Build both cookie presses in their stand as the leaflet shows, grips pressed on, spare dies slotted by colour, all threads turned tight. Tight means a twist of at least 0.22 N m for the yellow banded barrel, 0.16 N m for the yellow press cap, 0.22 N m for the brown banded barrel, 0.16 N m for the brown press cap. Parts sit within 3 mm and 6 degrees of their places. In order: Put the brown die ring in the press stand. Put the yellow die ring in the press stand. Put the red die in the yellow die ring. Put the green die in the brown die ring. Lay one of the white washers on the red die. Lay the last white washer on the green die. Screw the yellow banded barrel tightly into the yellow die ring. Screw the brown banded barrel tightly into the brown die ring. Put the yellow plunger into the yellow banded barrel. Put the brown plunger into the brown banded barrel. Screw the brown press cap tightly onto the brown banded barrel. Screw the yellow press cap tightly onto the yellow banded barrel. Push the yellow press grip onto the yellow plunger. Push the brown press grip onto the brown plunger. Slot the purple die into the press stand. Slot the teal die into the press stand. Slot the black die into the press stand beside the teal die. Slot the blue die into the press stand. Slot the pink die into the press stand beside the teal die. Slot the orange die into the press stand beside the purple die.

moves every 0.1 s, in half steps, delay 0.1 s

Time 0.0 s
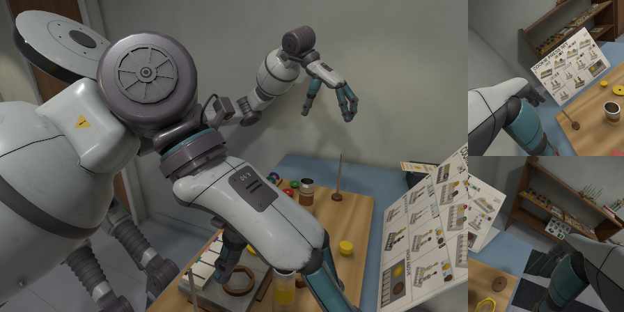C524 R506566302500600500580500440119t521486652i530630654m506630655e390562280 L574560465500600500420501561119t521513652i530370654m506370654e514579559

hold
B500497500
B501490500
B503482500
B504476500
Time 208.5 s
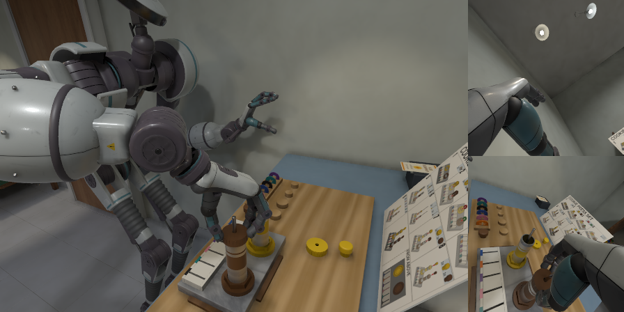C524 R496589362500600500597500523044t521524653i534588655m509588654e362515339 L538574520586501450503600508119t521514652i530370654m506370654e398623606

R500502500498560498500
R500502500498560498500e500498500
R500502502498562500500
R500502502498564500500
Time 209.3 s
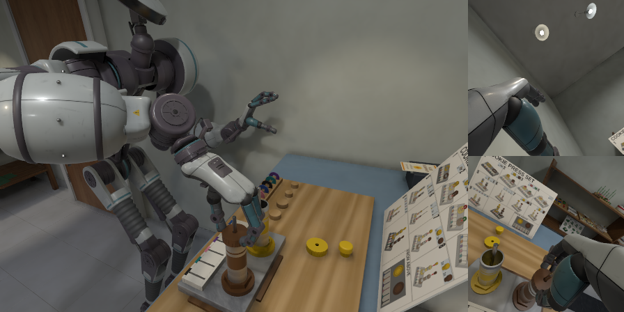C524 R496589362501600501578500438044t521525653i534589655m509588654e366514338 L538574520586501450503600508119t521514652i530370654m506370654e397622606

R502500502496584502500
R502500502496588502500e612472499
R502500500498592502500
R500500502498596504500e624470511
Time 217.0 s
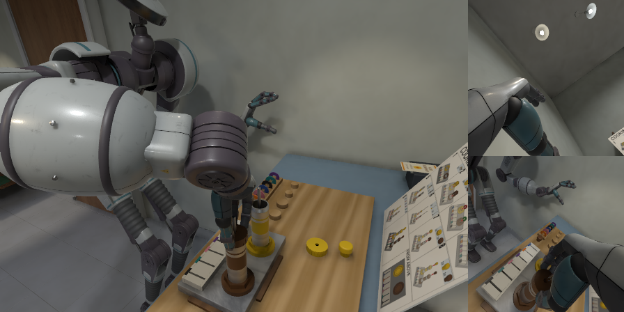C524 R496590362499600500539501592044t520523653i534587655m509587654e382514337 L538574520586501450503600508119t521514652i530370654m506370654e398622606

R498504500500572496500e430502507
R498504498498568498500t504516497
R498504498498566500500
R498504500498562500500
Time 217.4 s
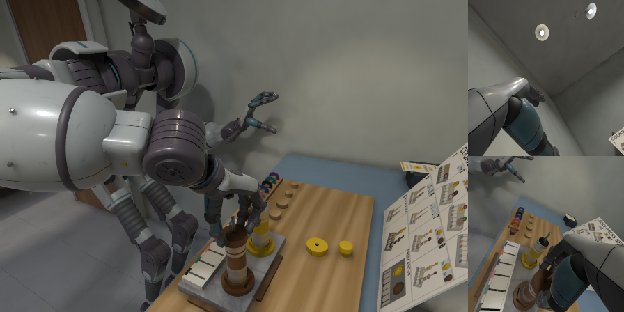C524 R496590362500600500579500561044t520523653i534587655m509587654e369513338 L538573520586501450504600508119t521514652i530370654m506370654e397622606

R498504500498560498500e462510506
R498504500498558498500
R498504500498558500500
R498504500498558500500
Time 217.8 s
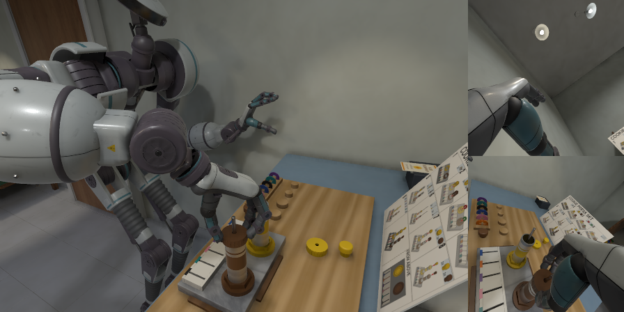C524 R496590362500600500597500523044t521523653i534587655m509587654e361515339 L538574520586501450503600508119t521514652i530370654m506370654e398623606

R498504500498558500500
R498502500498558500500
R500502500498560500500
R500502500498562500500e528486495
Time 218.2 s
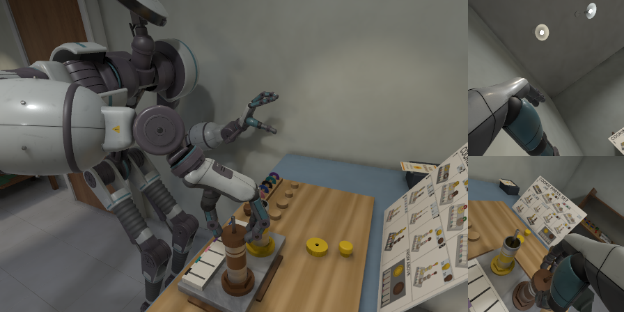C524 R496590362500600501598500482044t521523653i534587655m509587654e360515339 L538574520586501450503600508119t521514652i530370654m506370654e398623606

R500502500498564502500
R500502500498568502500
R500502502498572502500
R500502502498576500500e580474493
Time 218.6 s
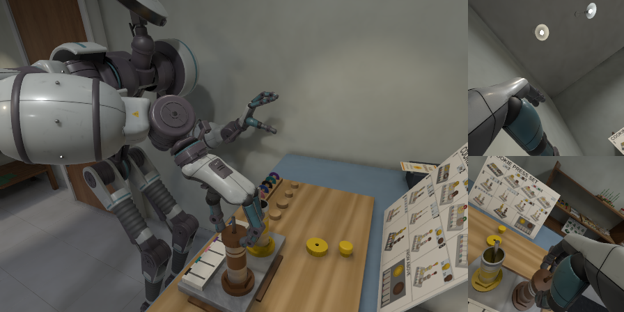C524 R496590362500600501581500441044t522523653i535587655m509587654e367513338 L538574520586501450503600508119t521514652i530370654m506370654e398623606

R500500502498574502500
R500500502498550502500
hold
hold
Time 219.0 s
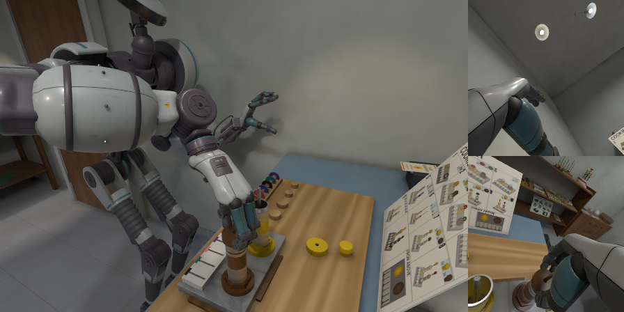C524 R496590362501600500545500411044t522523653i535587655m509587654e381509337 L538574520586501450503600508119t521514652i530370654m506370654e397623606

hold
hold
R502500500500522500500t502518497i498489497m500492498
R500500500500544500500t503521496i498488497m499491497
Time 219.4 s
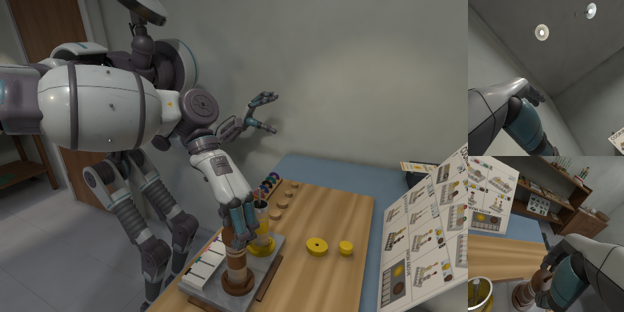C524 R496590362500600500544500410044t522523653i535587655m509587654e382509337 L538574520586501450503600508119t521514652i530370654m506370654e398623606

R500500502500556502500i498487497e568484503
R502500502500560502500
R502500502500562500500
R500500502500558500500e566492509
